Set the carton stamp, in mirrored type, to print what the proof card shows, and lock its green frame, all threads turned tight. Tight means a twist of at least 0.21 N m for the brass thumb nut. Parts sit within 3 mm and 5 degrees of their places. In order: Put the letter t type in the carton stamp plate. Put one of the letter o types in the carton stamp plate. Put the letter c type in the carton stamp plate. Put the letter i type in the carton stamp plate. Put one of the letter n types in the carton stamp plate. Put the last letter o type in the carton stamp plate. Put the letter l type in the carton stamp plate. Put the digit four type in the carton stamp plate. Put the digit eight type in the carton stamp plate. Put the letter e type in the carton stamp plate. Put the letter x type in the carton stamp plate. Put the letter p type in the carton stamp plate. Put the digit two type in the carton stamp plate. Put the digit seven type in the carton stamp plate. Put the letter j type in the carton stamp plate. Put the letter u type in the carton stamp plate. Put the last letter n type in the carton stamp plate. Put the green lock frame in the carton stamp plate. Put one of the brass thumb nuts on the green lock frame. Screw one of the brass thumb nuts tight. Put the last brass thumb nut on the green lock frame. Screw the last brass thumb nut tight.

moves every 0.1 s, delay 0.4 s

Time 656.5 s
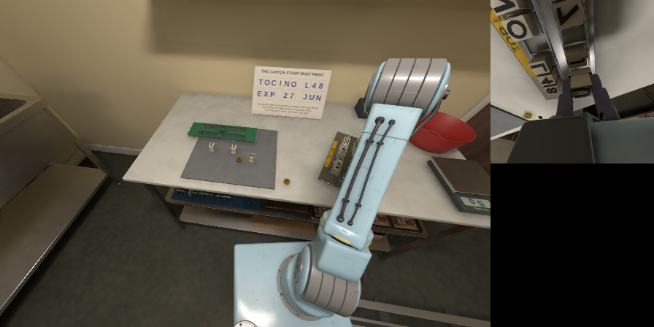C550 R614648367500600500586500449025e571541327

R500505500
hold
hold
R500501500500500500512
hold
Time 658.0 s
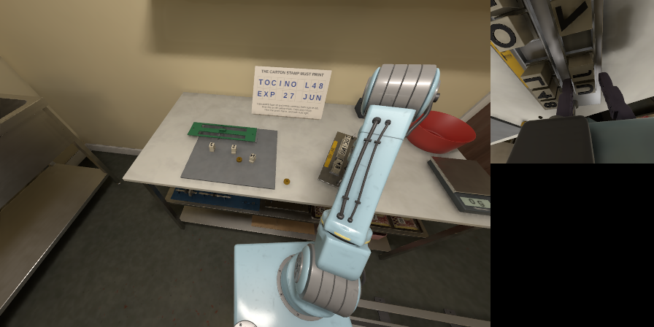C550 R613651367500600500586500449037e571542328

R445495508499479500500
R442499508499478500500
R441500508500478500500
R441500508500479500500
R441500508500479500500
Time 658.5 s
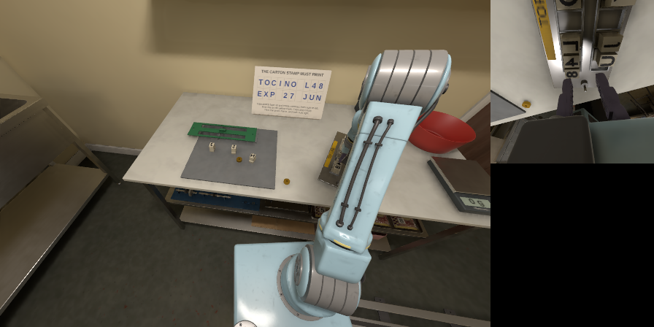C550 R596641370500600500596500473033e561534322

R443500508500478500500e475498499
R441500508500478500500
R441500508500479500500
R441500508500478501500
R442500508500478501500
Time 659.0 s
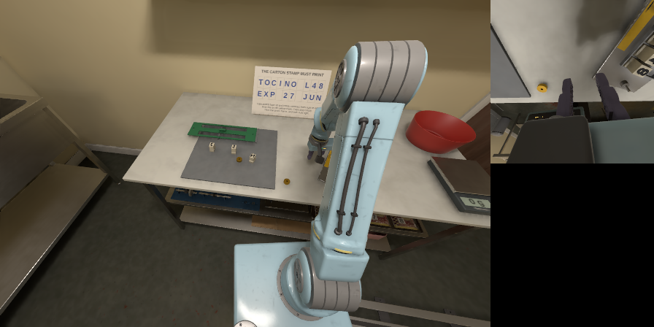C550 R563641374500600500599500515033e547531320

R441500508500479500500
R442501508500479500500
R447503507500478500500
R454505506500478500500
R466508504500479500500
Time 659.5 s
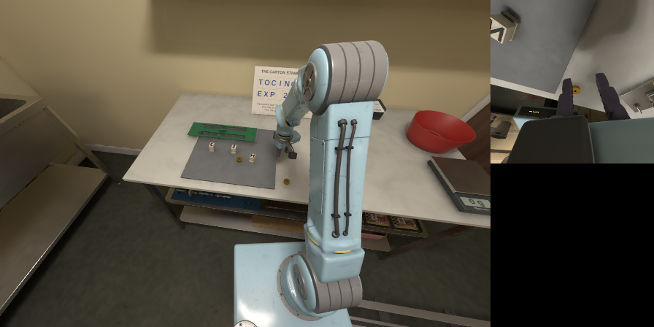C550 R528641379501600500582500557033e535533321

R477513503500479501500
R488512502500482501500
R496508501500487500500
R499505500501492500500
hold
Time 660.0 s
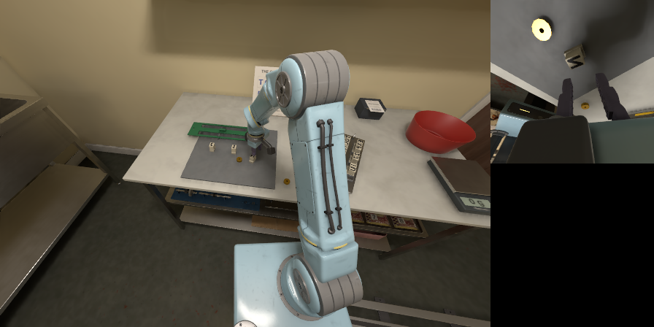C550 R508646382500600500553500585033e527538326

hold
hold
hold
hold
hold
